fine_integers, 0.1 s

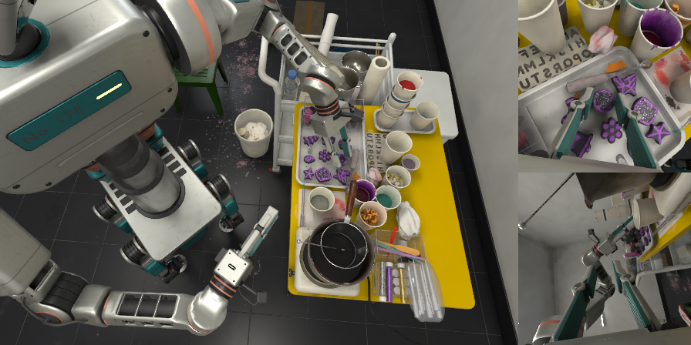R 445 192 151, -26 96 5, -1 5 -100, 30. L 420 512 36, 51 3 -86, 4 -100 -1, 39. Camera 603 49 871, -34 25 -91, 65 76 -3
44533,19195,15131,-15071,-1973,2080,3042,41977,51245,3600,-30100,-580,-8337,3894

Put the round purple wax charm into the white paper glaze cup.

44529,19190,15152,-15069,-1976,2078,3041,41995,50710,8724,-30410,1145,-8363,3425
